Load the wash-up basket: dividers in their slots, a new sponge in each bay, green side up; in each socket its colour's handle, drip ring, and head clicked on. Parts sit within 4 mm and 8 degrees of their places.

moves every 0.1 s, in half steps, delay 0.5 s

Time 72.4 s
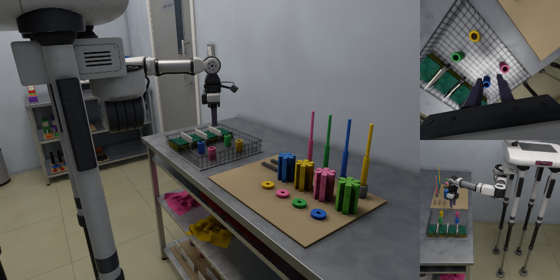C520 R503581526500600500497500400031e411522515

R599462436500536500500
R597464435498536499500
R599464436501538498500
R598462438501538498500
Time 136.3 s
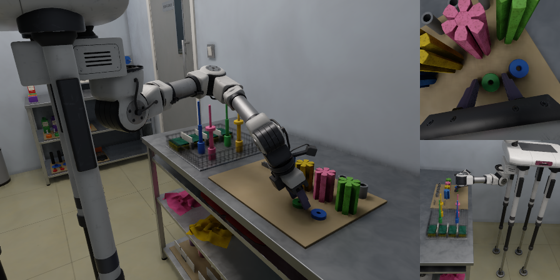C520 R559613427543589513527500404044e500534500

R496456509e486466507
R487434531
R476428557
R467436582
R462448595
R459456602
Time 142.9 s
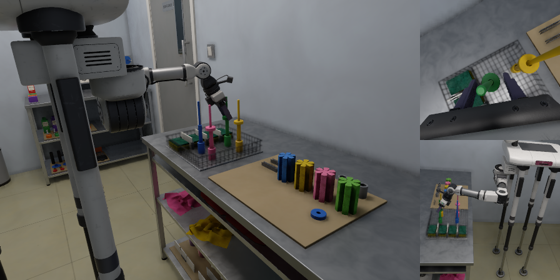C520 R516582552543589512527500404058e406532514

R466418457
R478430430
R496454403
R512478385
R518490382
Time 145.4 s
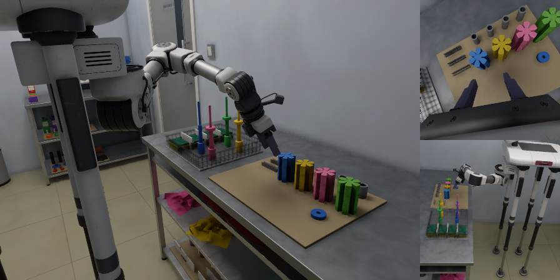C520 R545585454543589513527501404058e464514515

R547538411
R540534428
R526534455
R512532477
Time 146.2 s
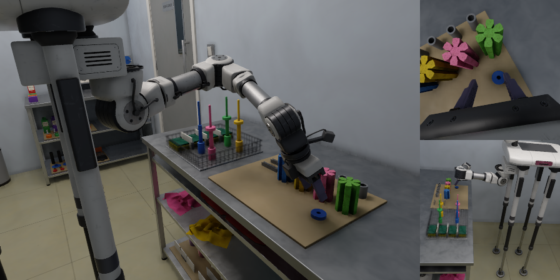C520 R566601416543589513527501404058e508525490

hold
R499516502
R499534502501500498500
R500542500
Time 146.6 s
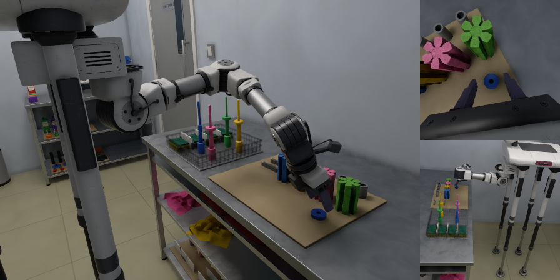C520 R567605413543589513527500404058e511529487

R502534501500500500469
R500520500500500500500
R500510500
hold
hold
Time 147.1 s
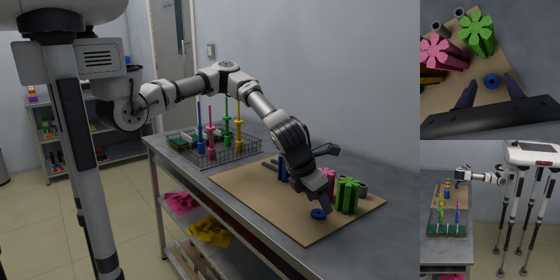C520 R567607413543589513527500404058e512530487

hold
hold
hold
R498478504e495478502
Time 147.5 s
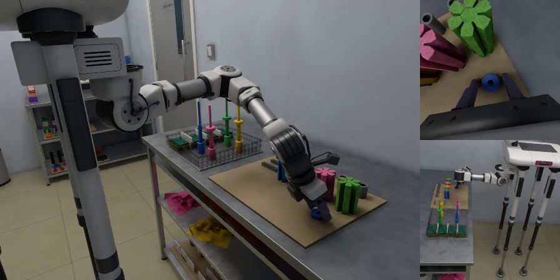C520 R567613413544589513527500404047e512533487

R496456509
R486432529
R471426553
R458432578
R453446589
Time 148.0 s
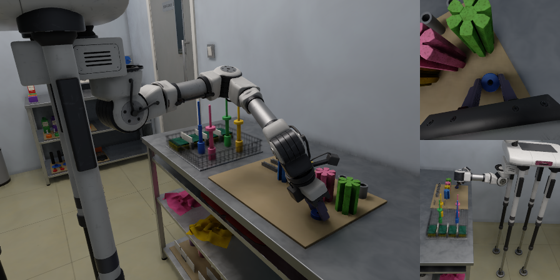C520 R567614413544589513527500404038e512533487

R451452594
R450454596
R448454595
R448454595e377466549
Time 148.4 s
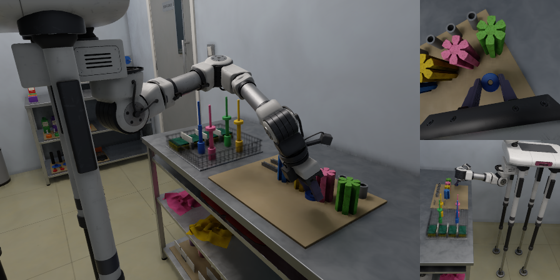C520 R563600421544589513527500404038e506525492

R450454596
R450452596
R448454595499500502500
R450452596
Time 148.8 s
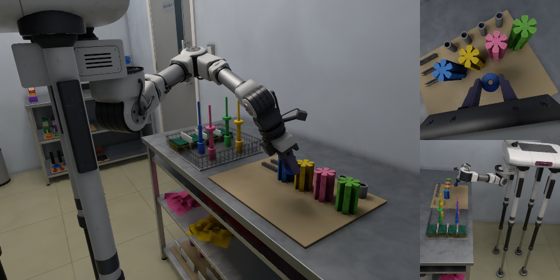C520 R553591439544589513527500404038e486518506

R450454596
R450454596
R450454596
R451452594
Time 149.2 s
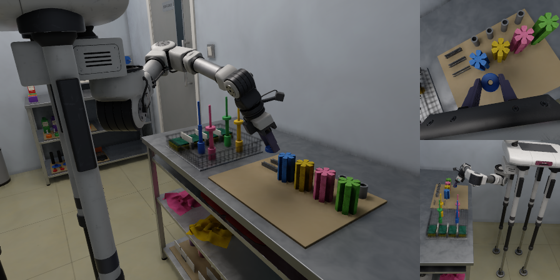C520 R543581458544589513527500404038e460512515

R448452595
R448454595
R446458596
R444460596
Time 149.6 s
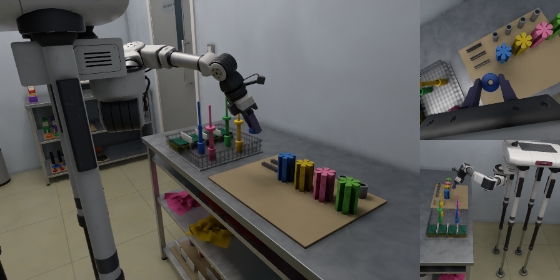C520 R533572478544589512527500404038e433511517

R440464594
R436468592
R432474593
R430478592502500501500
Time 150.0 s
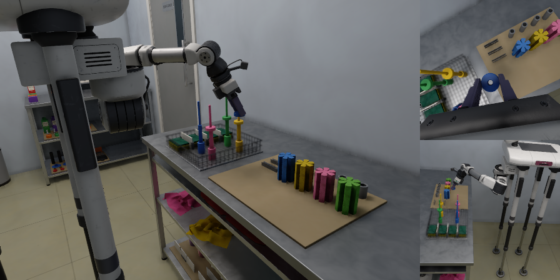C520 R523562496543589512527500404038e412514513

R433482585
R440486574
R456492557
R470500539
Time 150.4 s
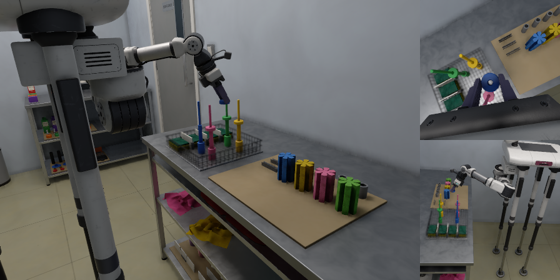C520 R510555515543589512527500404038e398519508

R484512522
R492518509
R497516503
hold
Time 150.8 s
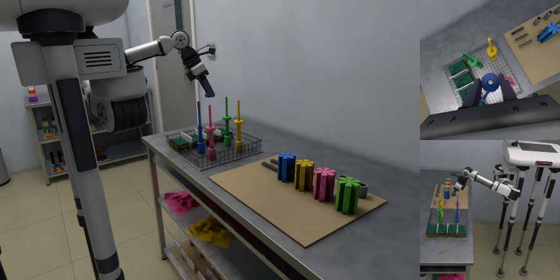C520 R497552531543589512527500404038e389524503

hold
hold
hold
R486498498
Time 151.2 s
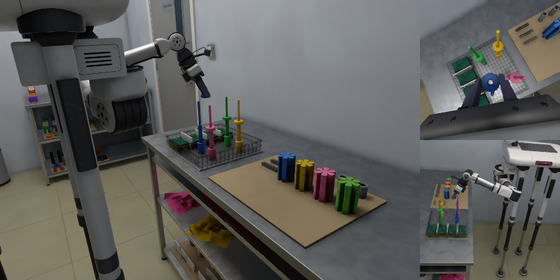C520 R494554535543589513527501404038e387526502

R471498496
R463500495
R467502497
R479510498497500501500
R490516498
R498520499
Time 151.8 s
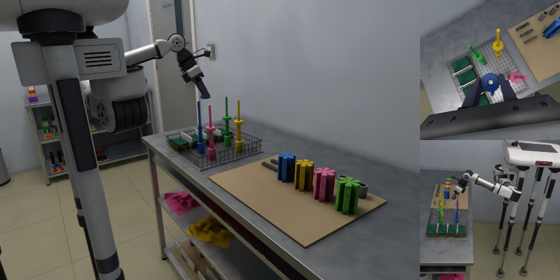C520 R494554535543589513527501404038e386527501

R500518500
R500512500
hold
hold
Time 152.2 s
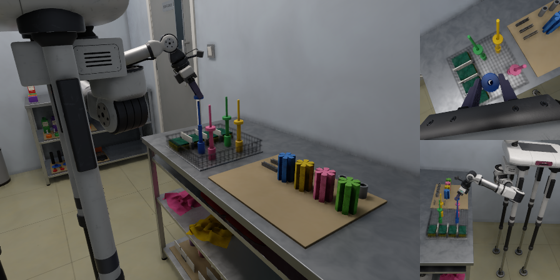C520 R487555535543589512527500404038e381528498

hold
R499518502
R499538502
R500562500
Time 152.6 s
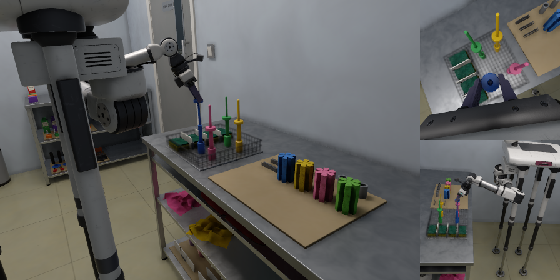C520 R487558535543590512527500404038e380530497

R498572499
R498578499
R497574501
R500558500
R500538500502500501520
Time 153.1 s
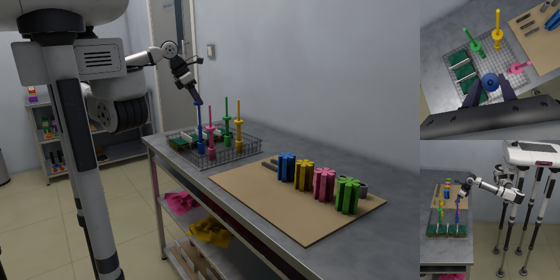C520 R487562535543590512527500404038e380532497

R500520500
hold
R498502499
hold
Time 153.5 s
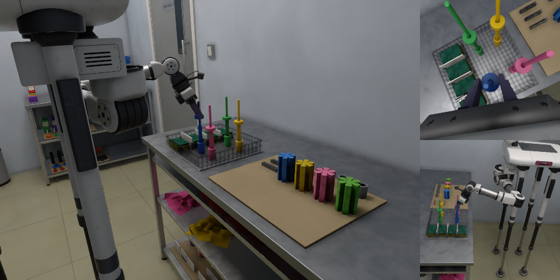C520 R487576535543589512527500404038e378540496

hold
hold
hold
hold
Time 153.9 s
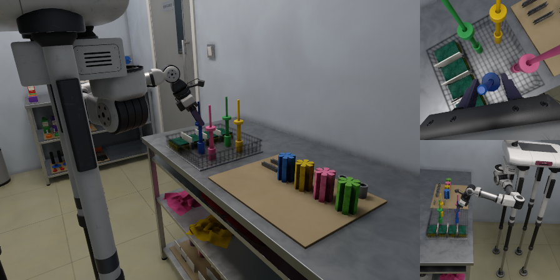C520 R487582535543589512527501404056e378542496

R500476500
R500450500
R502416501
R503394497
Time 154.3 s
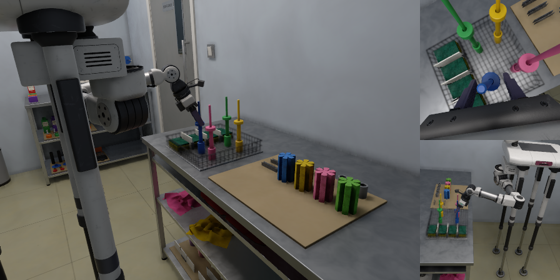C520 R487582535543589512527501404058e378542496

R511384489
R522394475500502500500
R542434453500514504500
R560476430503526508520
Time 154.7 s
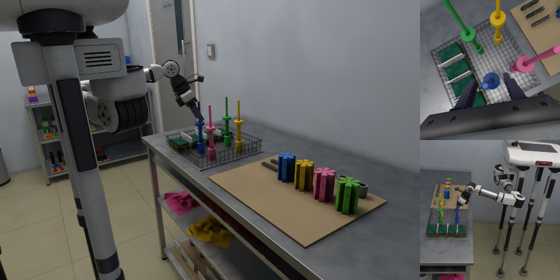C520 R486575535543590512527500404058e378540496

R574508414504530511500
R578520409504530511500
R579524408504530511500
R581522408504530511500
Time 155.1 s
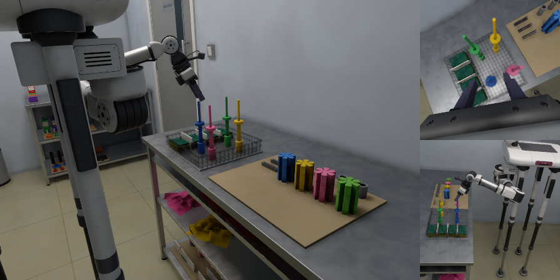C520 R489554532543590512526501403058e381528498

R581522408504528511500
R579522408504528511500
R578522409502528510500
R578522409502528510500
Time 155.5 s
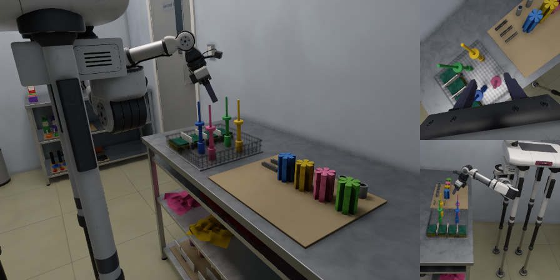C520 R504555515538592507506505400068e392522505

R578522409504528511500
R578524409505528509500
R578526409505530509500
R577526411502530510500
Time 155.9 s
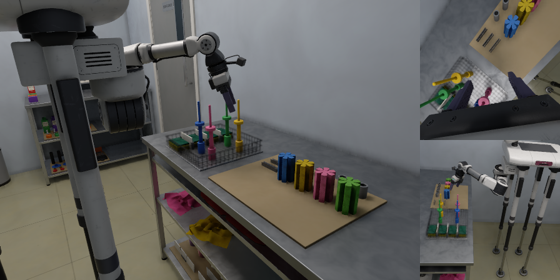C520 R520560497531595503485508401078e411516513

R577528411504528511500
R577528411504528511500
R577530411505528509500
R577530411503528508500
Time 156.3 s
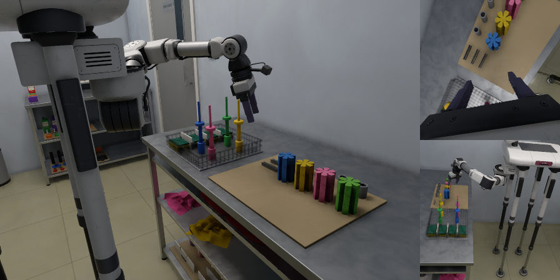C520 R535564478525597500466509406078e436511516

R575532412502528510500
R575532412504530511500
R576532413505530509500
R577530411503528508500
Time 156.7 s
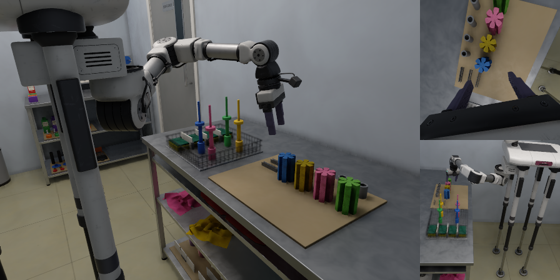C520 R551570461517599498447508415078e463509513

R576530413503528508500
R574530414505528509500
R564530427505526509500
R551526441503520508500
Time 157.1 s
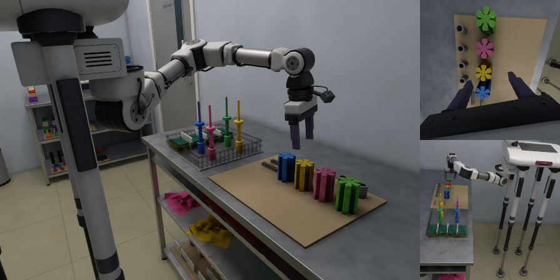C520 R566577443509600498431505428078e488512503

R532528466501512503500
R519530482
R507522494
R503508499
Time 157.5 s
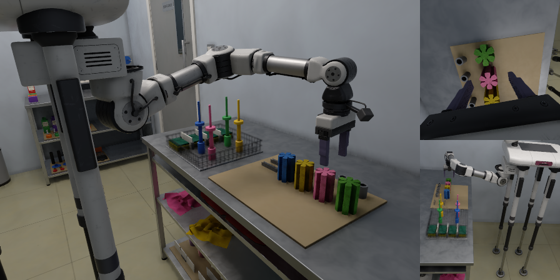C520 R581583426502600500418502443078e509517487

hold
hold
hold
hold
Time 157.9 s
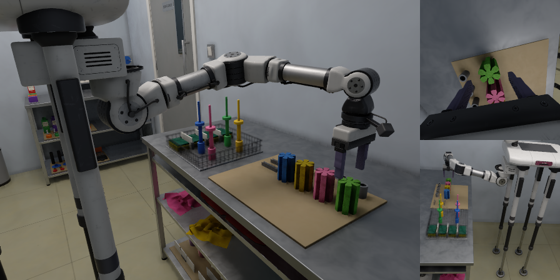C520 R587589419499600501414500450078e518522476

R500516500499500502500
R501534503501500503500
R501550503
R499554502
R498548499
